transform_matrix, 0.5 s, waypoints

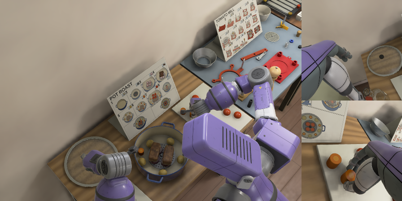R 471 -347 780, 1 0 -100, 55 -84 0, 26, tips 15 25 124, 24 65 126, 7 67 125, -10 40 66. L 499 274 1167, 0 0 -100, -100 0 0, 96, tips 15 12 123, 23 -106 124, 6 -106 125, -10 -40 67. Base. Camera 86 533 2196, 35 -47 -81, -81 -59 -1
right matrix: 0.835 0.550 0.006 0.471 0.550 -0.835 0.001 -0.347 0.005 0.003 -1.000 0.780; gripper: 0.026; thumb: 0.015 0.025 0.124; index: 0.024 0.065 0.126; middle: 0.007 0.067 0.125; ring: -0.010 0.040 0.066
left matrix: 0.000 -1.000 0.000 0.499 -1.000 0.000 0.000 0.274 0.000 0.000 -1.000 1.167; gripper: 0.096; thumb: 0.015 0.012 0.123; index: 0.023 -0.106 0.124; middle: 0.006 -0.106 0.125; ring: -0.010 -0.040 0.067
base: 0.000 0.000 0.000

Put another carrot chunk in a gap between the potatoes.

right matrix: 0.835 0.550 0.006 0.471 0.550 -0.835 0.001 -0.337 0.005 0.003 -1.000 0.815; gripper: 0.008; thumb: 0.015 0.035 0.123; index: 0.023 0.063 0.125; middle: 0.006 0.061 0.125; ring: -0.010 0.040 0.060
left middle: 0.005 -0.106 0.125; ring: -0.010 -0.040 0.066
